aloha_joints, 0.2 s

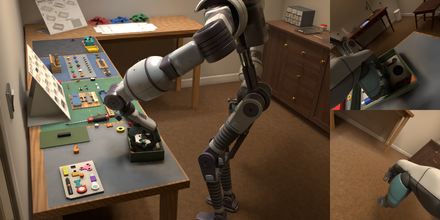R joints 11 63 -86 110 -23 -82 160, 74 -415 515, 0 -1 -100, 50 -86 1, 60, tips 21 18 153, 30 98 155, 6 98 154. L joints 91 111 -107 107 104 -85 -154, 176 687 861, 4 3 -100, 81 58 5, 8, tips 24 -37 133, 26 -76 135, 9 -55 81. Torso joints 502. Base. Camera -431 1791 1676, 38 -81 -45, -90 -43 2
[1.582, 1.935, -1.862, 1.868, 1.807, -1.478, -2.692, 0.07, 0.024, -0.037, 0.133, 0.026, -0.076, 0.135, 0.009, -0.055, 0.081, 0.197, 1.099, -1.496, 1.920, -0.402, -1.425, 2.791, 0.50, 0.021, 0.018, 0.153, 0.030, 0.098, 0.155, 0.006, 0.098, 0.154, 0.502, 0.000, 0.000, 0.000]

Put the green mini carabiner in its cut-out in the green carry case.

[1.581, 1.933, -1.865, 1.866, 1.806, -1.472, -2.692, 0.00, 0.024, -0.040, 0.132, 0.027, -0.074, 0.134, 0.009, -0.055, 0.084, 0.197, 1.099, -1.496, 1.920, -0.402, -1.425, 2.791, 0.50, 0.022, 0.018, 0.153, 0.030, 0.098, 0.155, 0.006, 0.098, 0.154, 0.502, 0.000, 0.000, 0.000]
